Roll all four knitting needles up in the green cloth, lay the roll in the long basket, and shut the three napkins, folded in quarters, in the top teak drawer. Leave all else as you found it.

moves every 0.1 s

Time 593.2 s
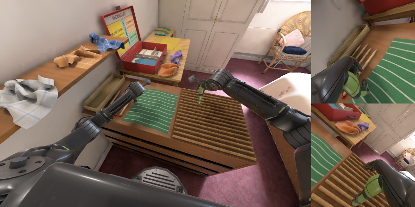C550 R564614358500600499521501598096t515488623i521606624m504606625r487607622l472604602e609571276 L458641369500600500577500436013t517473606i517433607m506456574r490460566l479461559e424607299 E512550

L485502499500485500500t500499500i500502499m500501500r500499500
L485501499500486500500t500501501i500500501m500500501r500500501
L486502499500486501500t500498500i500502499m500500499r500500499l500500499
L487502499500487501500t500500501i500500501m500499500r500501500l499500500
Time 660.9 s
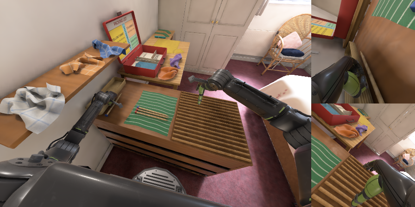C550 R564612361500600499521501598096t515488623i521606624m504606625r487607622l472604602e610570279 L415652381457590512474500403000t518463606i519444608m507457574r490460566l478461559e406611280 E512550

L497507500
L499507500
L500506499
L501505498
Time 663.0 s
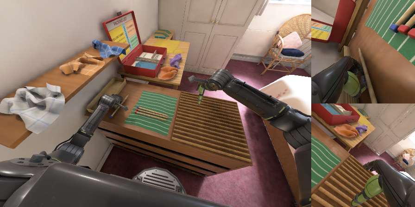C550 R564612361500600499521501598096t515488623i521606624m504606625r487607622l472604602e610570279 L427656377464593511472500404000t518462606i519444608m507457574r490460566l478461559e410615278 E512550

L500492500500499499500t500502500
L500489499499498498500
L499488499499498498500i500498500
L499489500500497497500i499499500
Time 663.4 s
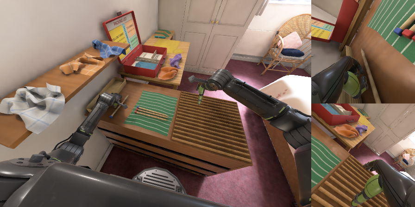C550 R564612361500600499521501598096t515488623i521606624m504606625r487607622l472604602e610570279 L426652377466593509474500403000t518464606i519442608m507457574r490460566l478461559e410614279 E512550

L500492499500497497500t500502500i499498500
L501495499500496497500
L500496499500494497500t500502500i500498500
L501497499500491497500
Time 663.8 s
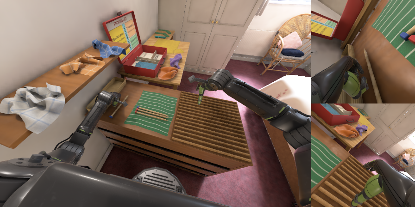C550 R564612361500600499521501598096t515488623i521606624m504606625r487607622l472604602e610570279 L427651377469595507479501402002t518466606i518440608m507457574r490460566l478461559e411614279 E512550

L502497499500489497500t500502500i500498500
L502498498500487496500
L502498498501485496500t500502500i500498500
L502498498501484496500
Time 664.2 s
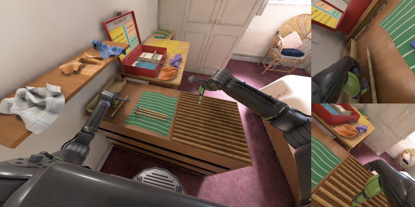C550 R564612361500600499521501598096t515488623i521606624m504606625r487607622l472604602e610570279 L427650376475597502500502400005t518468606i518438608m507457574r490460566l478461559e416617280 E512550

L502498498501483496500t500502500i500498500
L502498497501483496500
L502498497501483497500t500502501i499498500
L502498498502482497500
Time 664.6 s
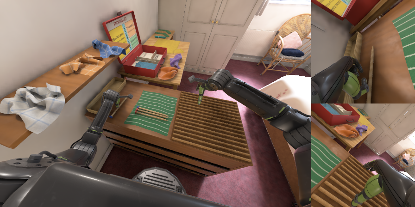C550 R564612361500600499521501598096t515488623i521606624m504606625r487607622l472604602e610570279 L428650376480598498523503403008t518470606i518436608m507457574r490460566l478461559e423619281 E512550

L503499498502483497500t500502500i500498500
L502499498502484497500i500499500
L501499498502485498500
L501499498502486498500
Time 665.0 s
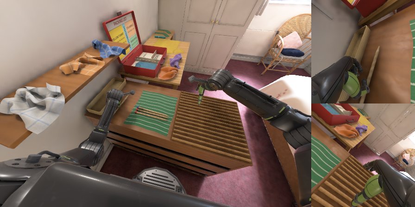C550 R564612361500600499521501598096t515488623i521606624m504606625r487607622l472604602e610570279 L429650375485599497547504412011t518472606i518434608m507457574r490460566l478461559e430620283 E512550

L502499498502486498500
L501499498502485498500
L501499498502485498500
L501500498503485498500
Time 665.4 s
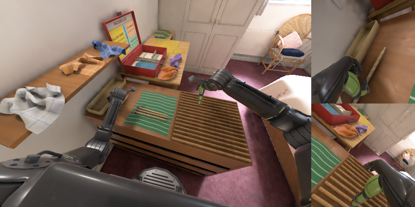C550 R564612361500600499521501598096t515488623i521606624m504606625r487607622l472604602e610570279 L430650374490599497567505426011t518472606i517434608m507457574r490460566l478461559e435621285 E512550

L501500498503485498500e509499506
L501500498503485499500e503497507
L501500498503485499500e500496508
L500501499503486498500
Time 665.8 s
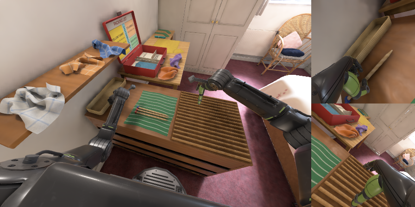C550 R564612361500600499521501598096t515488623i521606624m504606625r487607622l472604602e610570279 L431650374492600500582506444011t518472606i517434608m507457574r490460566l478461559e437620287 E512550

L500501499502488498500
L501501498501490499500
L501501499502491499500
L500501499502493499500
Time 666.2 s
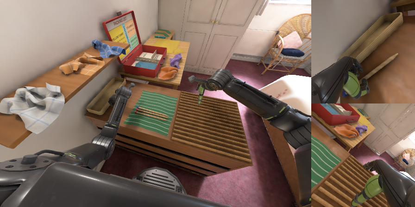C550 R564612361500600499521501598096t515488623i521606624m504606625r487607622l472604602e610570279 L431651374494600502591506458011t518472606i517434608m507457574r490460566l478461559e441619288 E512550

L500501499501496500500
L500503499500498500500
L500504499
L499505499500499500500e496499501
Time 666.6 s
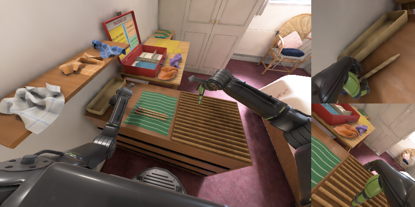C550 R564612361500600499521501598096t515488623i521606624m504606625r487607622l472604602e610570279 L431653374495600502592506462011t518472606i517434608m507457574r490460566l478461559e442619289 E512550

L499507499e494499501
L499507499e494499501
L500507499e495499501
L500505499e497499501
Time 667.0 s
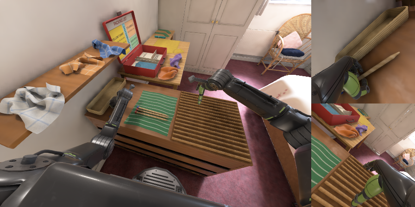C550 R564612361500600499521501598096t515488623i521606624m504606625r487607622l472604602e610570279 L431656374494600502593506463011t518472606i517434608m507457574r490460566l478461559e439619289 E512550

L500504499500499500500
hold
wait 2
Lt500501501
Lt500496501i500505500
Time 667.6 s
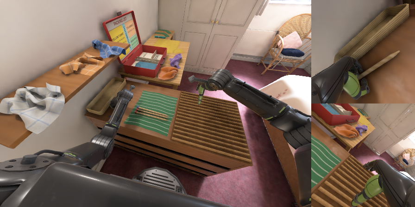C550 R564612361500600499521501598096t515488623i521606624m504606625r487607622l472604602e610570279 L431657374494600502593506464010t517471606i517435608m507457574r490460566l478461559e439619289 E512550

hold
Lt500496500i501505500
Li501506500
Lt500498500
